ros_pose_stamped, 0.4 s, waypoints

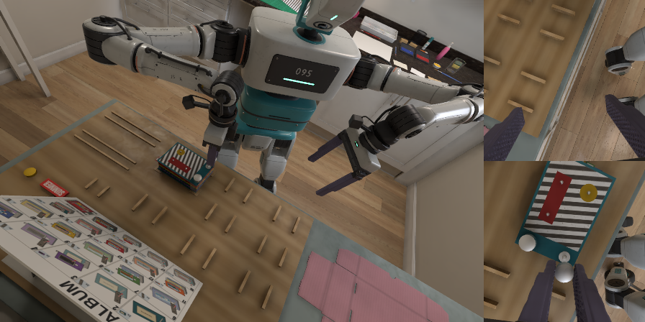R 324 -228 109, 0 0 -100, -97 26 0, 24. L 382 82 163, 0 -34 -94, -100 0 1, 109. Camera 754 -281 684, -59 20 -78, 3 97 23
right_pose: {position: {x: 0.3239, y: -0.2279, z: 0.1087}, orientation: {x: 0.608, y: -0.794, z: 0.001, w: 0.001}}
right_gripper: {position: 0.0238}
left_pose: {position: {x: 0.3817, y: 0.0822, z: 0.1633}, orientation: {x: 0.698, y: -0.695, z: 0.122, w: 0.125}}
left_gripper: {position: 0.1090}

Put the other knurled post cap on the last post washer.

right_pose: {position: {x: 0.3245, y: -0.2307, z: 0.1012}, orientation: {x: 0.609, y: -0.793, z: -0.001, w: 0.000}}
right_gripper: {position: 0.0000}
left_pose: {position: {x: 0.3818, y: 0.0815, z: 0.1633}, orientation: {x: 0.697, y: -0.696, z: 0.122, w: 0.125}}
